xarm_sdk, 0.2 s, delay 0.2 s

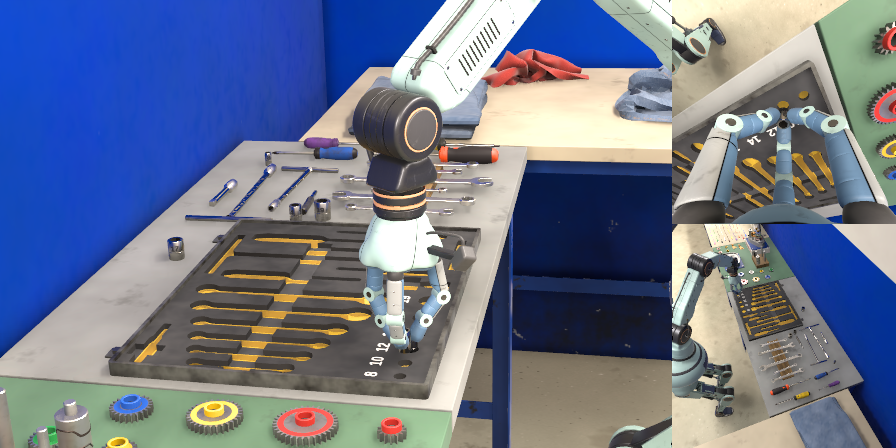R 307 480 853, 0 0 -100, 79 62 0, 10, tips 0 -14 146, 11 6 146, -11 6 146. Base. Camera -78 1600 1423, 36 -87 -34, -93 -37 -5
arm.set_servo_cartesian([306.5, 480.1, 853.3, -180.0, 0.1, 128.2])
arm.set_gripper_position(58)
arm.move_thumb(0.0, -13.9, 145.6)
arm.move_index(10.9, 6.4, 145.8)
arm.move_middle(-10.5, 5.9, 146.0)
base.move(0.0, 0.0, 0.0)

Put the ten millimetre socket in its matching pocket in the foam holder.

arm.set_servo_cartesian([306.2, 478.5, 840.8, -180.1, 0.0, 128.3])
arm.set_gripper_position(0)
arm.move_thumb(0.0, -4.8, 140.7)
arm.move_index(-0.3, -1.3, 138.8)
arm.move_middle(2.3, -0.4, 139.0)
